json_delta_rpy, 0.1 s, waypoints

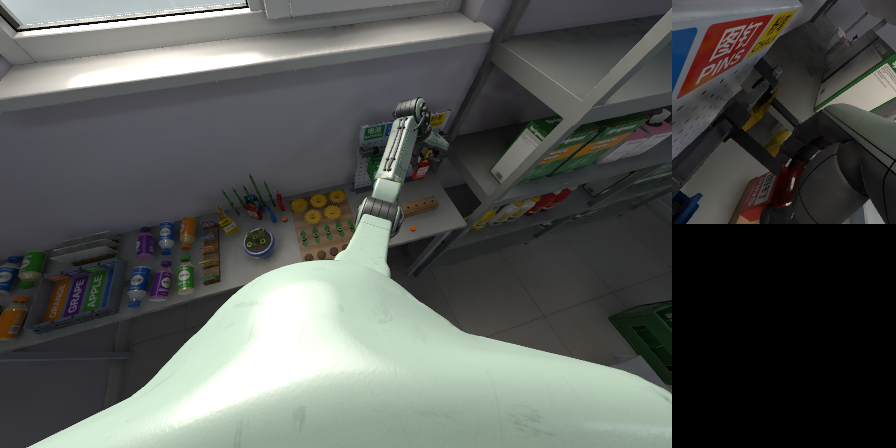R 674 -434 1047, -12 -2 -99, 14 -99 0, 48, tips 19 22 148, 30 89 150, 8 89 150, -14 48 78. Base. Camera 96 -10 1679, 50 -7 -87, -14 -99 0

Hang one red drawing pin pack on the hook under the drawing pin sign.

{"arm": {"position": {"x": 8.7, "y": 0.6, "z": -0.4}, "rotation": {"roll": 0.0, "pitch": 0.0, "yaw": 0.1}, "grip": 0.28, "thumb": {"thumb_x": 0.0, "thumb_y": 4.5, "thumb_z": -0.4}, "index": {"index_x": 0.0, "index_y": -2.0, "index_z": -0.5}, "middle": {"middle_x": 0.0, "middle_y": -1.7, "middle_z": -0.4}, "ring": {"ring_x": 0.0, "ring_y": -0.1, "ring_z": -0.3}}, "base": {"forward": 0.2, "left": 0.0, "turn_left": 0.0}}
